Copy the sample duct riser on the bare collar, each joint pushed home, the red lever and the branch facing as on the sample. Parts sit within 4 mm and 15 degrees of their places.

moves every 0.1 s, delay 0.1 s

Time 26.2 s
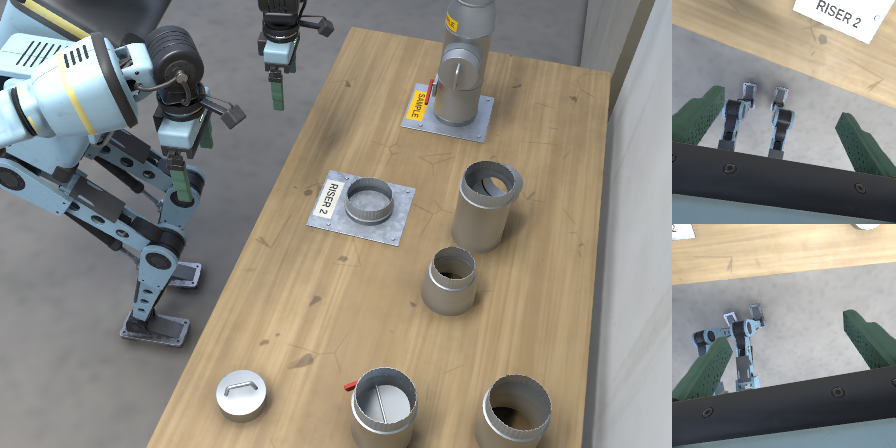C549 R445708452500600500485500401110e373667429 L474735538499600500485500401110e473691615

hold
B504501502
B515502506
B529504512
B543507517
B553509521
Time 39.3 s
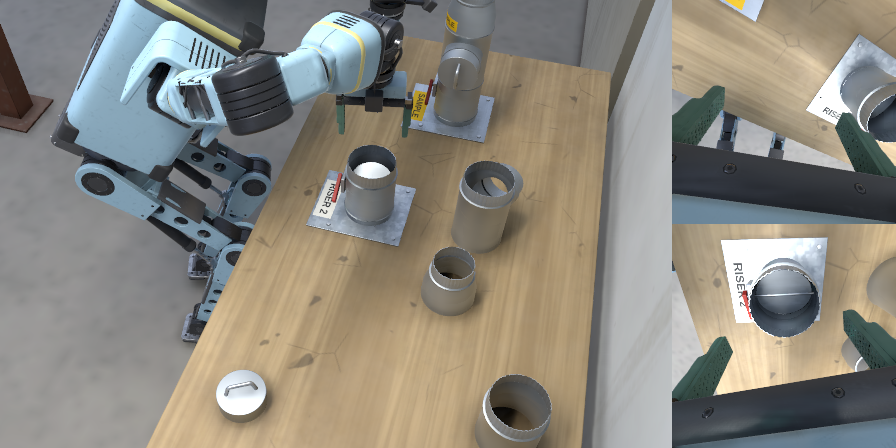C549 R519736508501600500600499492110e472665449 L525735556499600500499500400110e513691632

hold
hold
B499503506
B498510521
B495518539
B493525552
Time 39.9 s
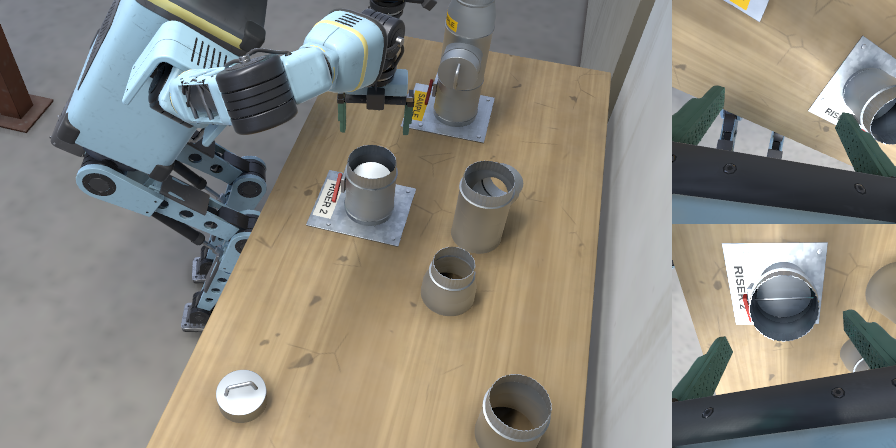C549 R520736512501600500600499495110e474665452 L525735560499600501501501400110e512691636

B492529559
B492528558
B493524550
B495517537
B498509519
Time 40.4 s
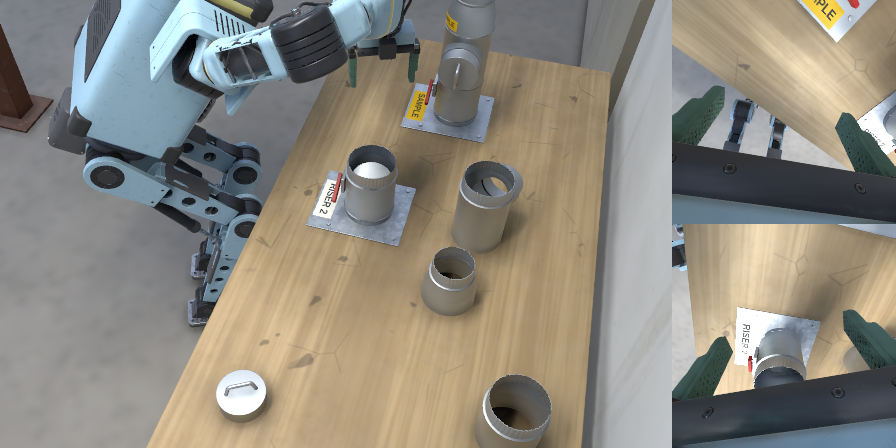C549 R524736549501600500599499515110e492665481 L520735598499600500521500402110e492691669

hold
hold
hold
hold
hold
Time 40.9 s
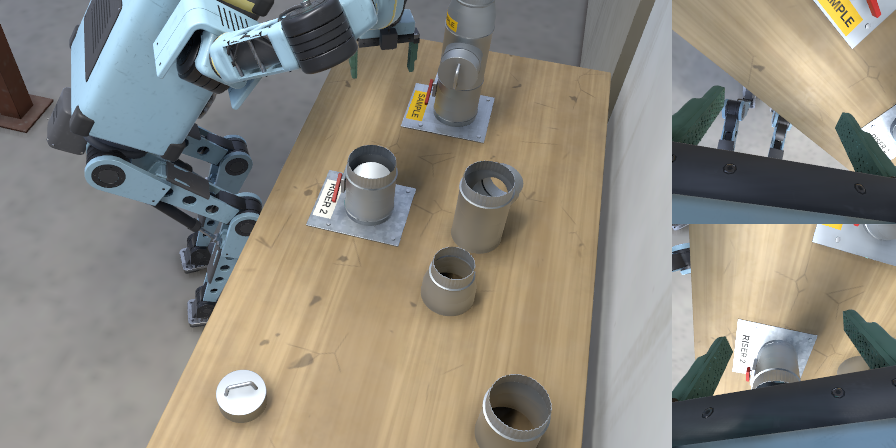C549 R525736555501600500598499518110e494665486 L518735603499600500524500403110e488691673

hold
hold
R509501488500498500500
R519501476500496500500
R527502466500495500500
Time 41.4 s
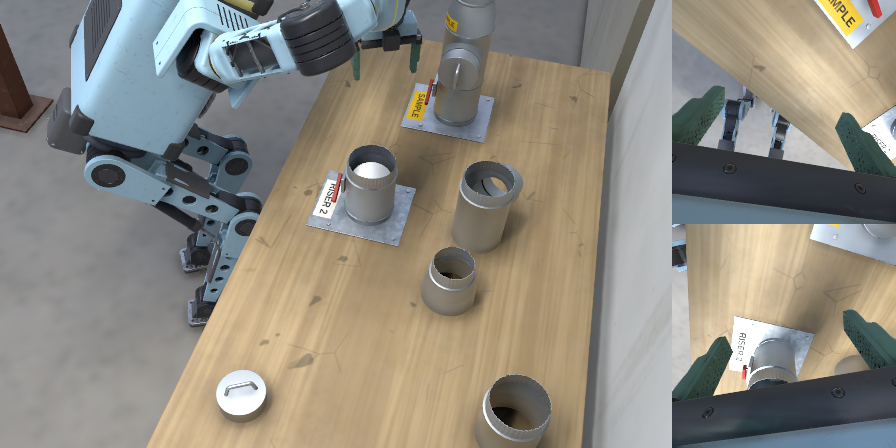C549 R527736552501600500598499520110e494666485 L518735603499600500525500403110e488691673

R531503461500494500500
R533503458500493500500
R533502458499493500500
R533502459499494500500
R533503459499494500500
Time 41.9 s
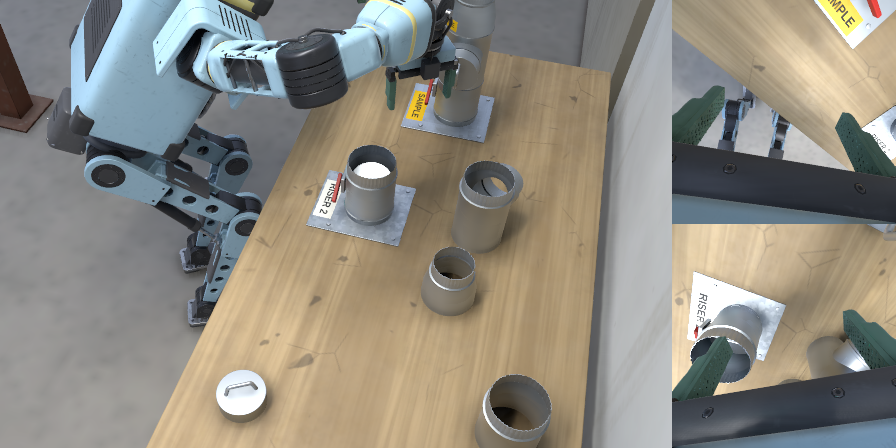C549 R544738531500600501595499532110e492675475 L518735603499600500525500403110e488691673

R533503458500493500500
R533502458500493500500
R533502459499494499500
R533503459499494499500
R533503459499493500500
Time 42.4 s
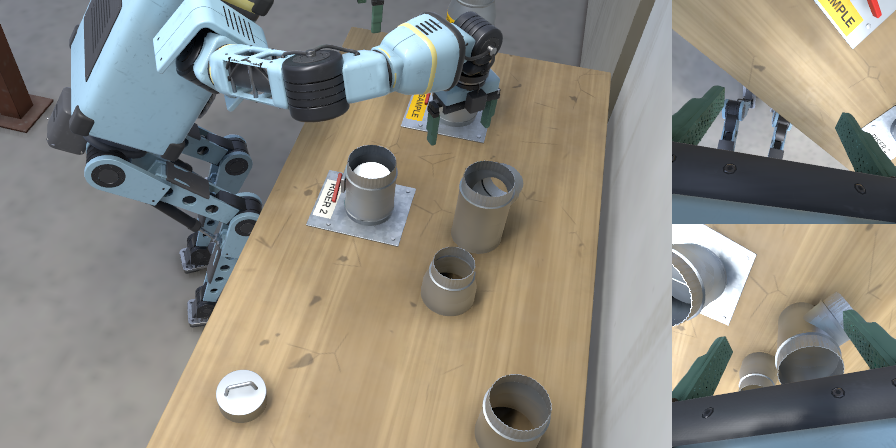C549 R562739509500600501590500543110e493680473 L518735603499600500525500403110e488691673

R532505461499493500500
R526509469500495499500
R519512477500496499500
R510508488
hold
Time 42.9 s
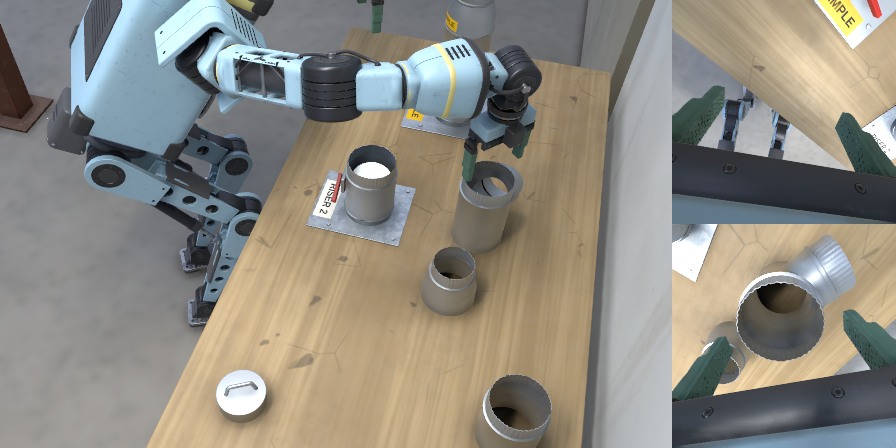C549 R575744491499600501586500552110e500684478 L518735603499600500525500403110e488691673

R501499501
hold
R500502500
R497509499
R495517497499500500500
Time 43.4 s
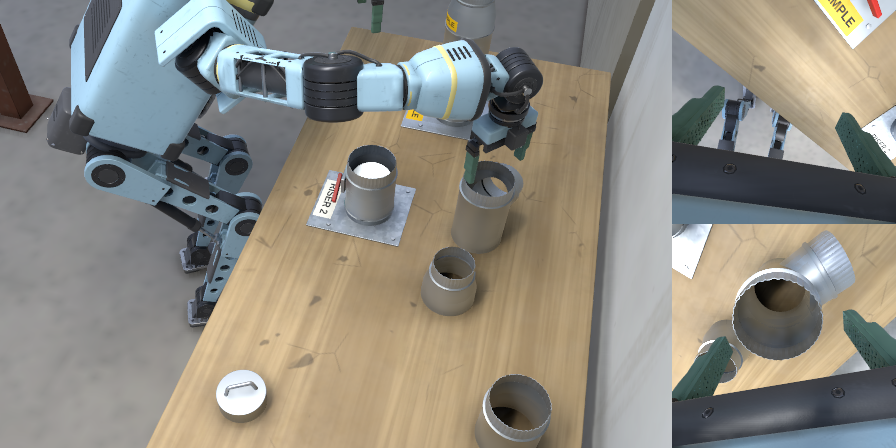C549 R575744491500600500586500552110e500685478 L518735603499600500525500403110e488691673

R496519498
R499518499
R500517500
R500515500
R500509500
